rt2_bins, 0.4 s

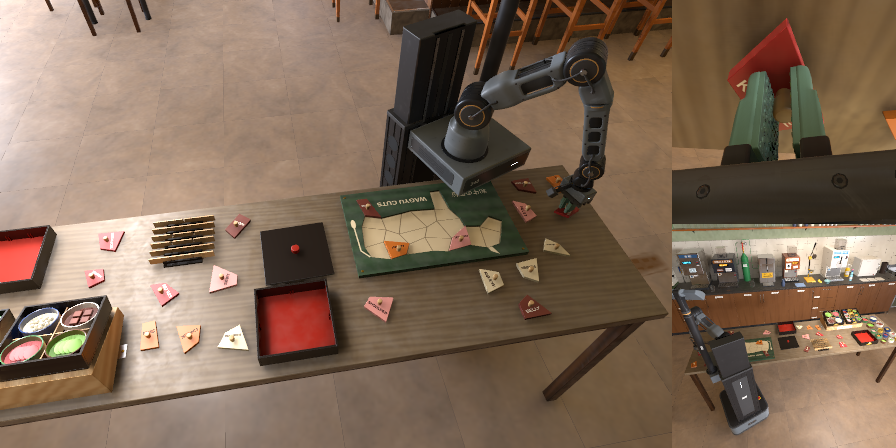R 372 217 30, 0 0 -100, -100 8 0, 13. Base. Camera 843 -962 1148, -55 32 -77, 51 86 0

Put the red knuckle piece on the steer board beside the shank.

0 155 77 161 128 128 177 255 128 128 128
